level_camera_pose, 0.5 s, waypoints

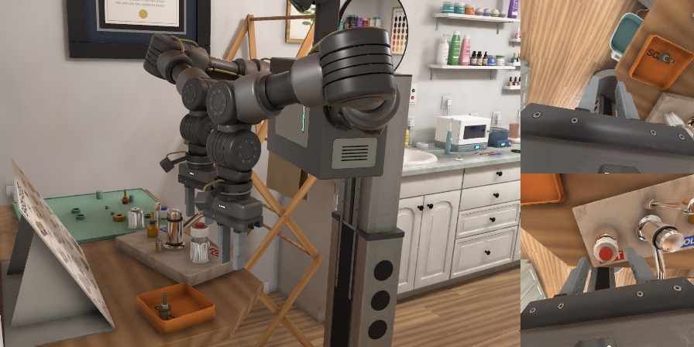R -132 404 1182, 0 100 0, -71 -1 71, 61. L -40 386 884, 0 100 0, -71 0 71, 28. Base. Camera 550, 1 24 97, 100 -3 0
R467601545500600500429499571061 L490596471500600500429500571028 B500500500

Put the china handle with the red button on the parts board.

R467612545500600500429500570061
